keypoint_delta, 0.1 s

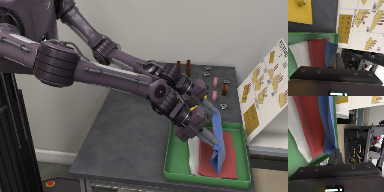R 214 657 823, 75 64 -13, 64 -77 -10, 2. L 243 655 996, 76 64 -13, 63 -77 -10, 2. Base. Camera 1604, 0 51 86, 100 1 0

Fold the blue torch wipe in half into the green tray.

R496502501501498499495505500 L496503501495505500501498499 B500500500
